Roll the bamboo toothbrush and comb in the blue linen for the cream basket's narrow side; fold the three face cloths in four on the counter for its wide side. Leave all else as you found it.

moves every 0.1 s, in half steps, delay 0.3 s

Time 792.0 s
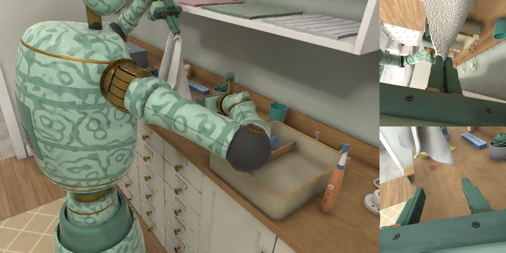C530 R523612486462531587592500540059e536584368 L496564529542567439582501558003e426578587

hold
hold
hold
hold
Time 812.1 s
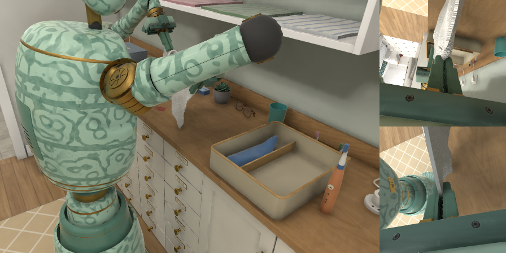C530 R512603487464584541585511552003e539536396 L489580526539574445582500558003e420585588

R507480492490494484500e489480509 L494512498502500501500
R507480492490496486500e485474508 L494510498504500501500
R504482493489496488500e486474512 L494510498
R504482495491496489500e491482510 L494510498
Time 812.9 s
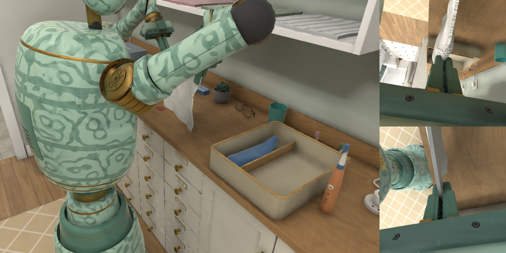C530 R515594484481595524582502557003e536529400 L486584525537576447582500558003e418586588

hold
hold
hold
hold
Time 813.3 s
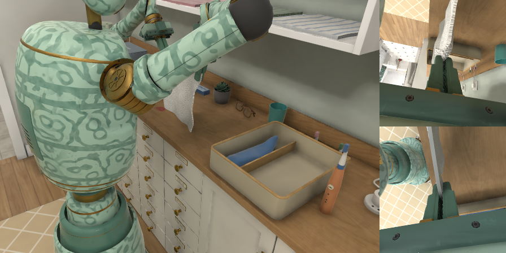C530 R515592483485597521581500558003e535528401 L486585525537576447582501558003e418587588

hold
hold
hold
hold
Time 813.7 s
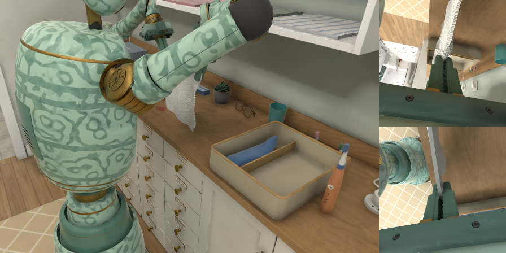C530 R515592483485597521581500558003e535528401 L486585525537576447582501558003e418587588

hold
hold
hold
hold
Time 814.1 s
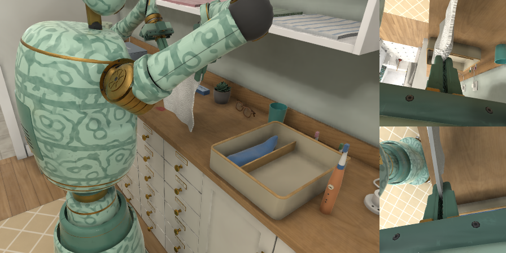C530 R515592483485597521581500558003e535528401 L486585525537576447582501558003e418587588

hold
hold
hold
hold
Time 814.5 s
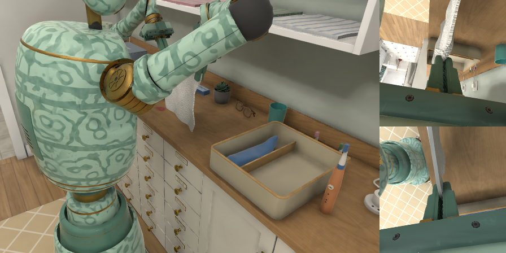C530 R516592483485597521581500558003e535528401 L486585525537576447582501558003e418587588

hold
hold
hold
hold
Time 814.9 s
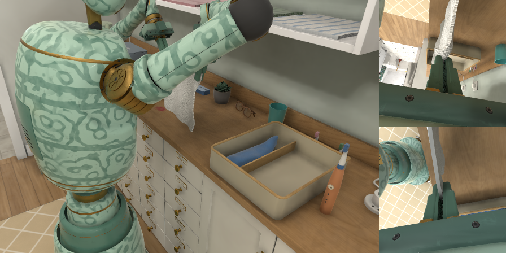C530 R516592483485597521581500558003e535528401 L486585525537576447582501558003e418587588

hold
hold
R497502497 L496502499
R485502489 L484504491504500501500
